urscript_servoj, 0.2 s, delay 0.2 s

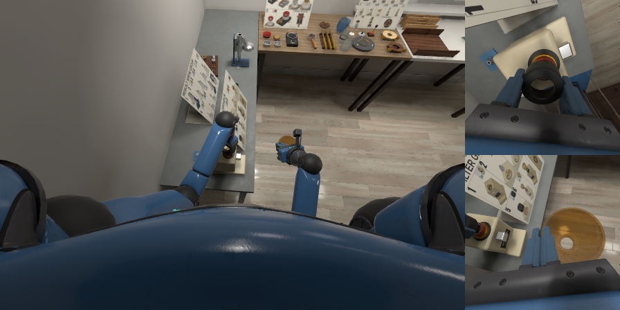R joints 9 -20 130 19 -69 155, 451 -209 309, 68 19 -71, 27 -96 0, 4. L joints -25 14 92 0 -106 166, 478 28 236, 1 0 -100, -63 -77 0, 58. Torso joints 845. Base. Camera 91 0 988, 42 0 -91, 1 -100 0
servoj([0.1653, -0.3508, 2.2640, 0.3306, -1.1963, 2.6996]) # right
rq_move(244) # right
servoj([-0.4397, 0.2424, 1.6137, 0.0002, -1.8482, 2.8945]) # left
rq_move(98) # left
set_torso([0.845])
set_base([0.000, 0.000, 0.0000])

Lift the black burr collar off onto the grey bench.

servoj([0.1652, -0.3516, 2.2654, 0.3298, -1.1962, 2.6996]) # right
servoj([-0.2981, 0.0899, 1.8262, -0.0043, -1.9143, 2.9001]) # left
rq_move(125) # left
